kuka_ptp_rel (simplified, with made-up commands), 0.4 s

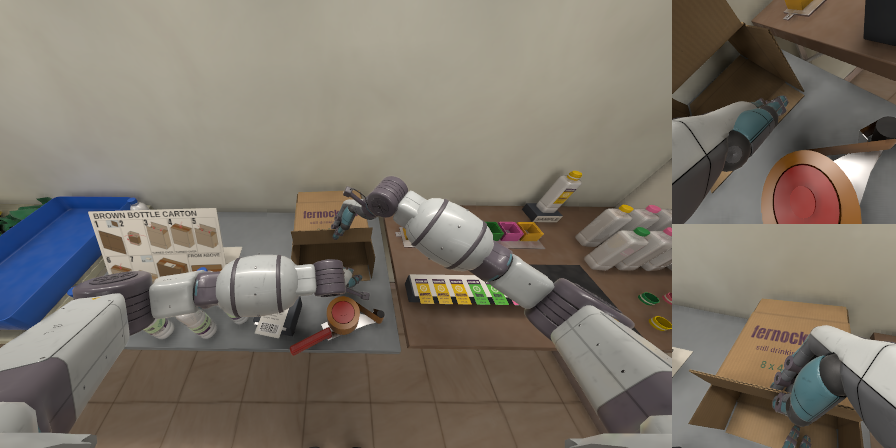R joints 54 36 -54 107 51 -69 66, 651 -2 960, -23 49 -84, 97 4 -25, 0, tips 22 42 152, 34 59 154, 10 62 153. L joints 60 34 -88 113 27 -77 71, 491 -15 784, -21 6 -98, -95 22 22, 33, tips 72 -128 92, 37 -177 119, 8 -186 130. Torso joints 550. Base. Head 0 46. Camera 133 0 1531, 70 0 -72, 0 -100 0

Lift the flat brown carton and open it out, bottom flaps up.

R: PTP_REL {A1 0.82, A2 -0.29, A3 0.15, A4 -0.68, A5 1.66, A6 -1.25, A7 -0.14}
L: PTP_REL {A1 0.31, A2 3.33, A3 -0.30, A4 10.71, A5 -0.29, A6 -6.22, A7 4.07}
L: GRIP(32.6)
L: SET_middle({middle_x -3.5, middle_y -8.2, middle_z -8.4})
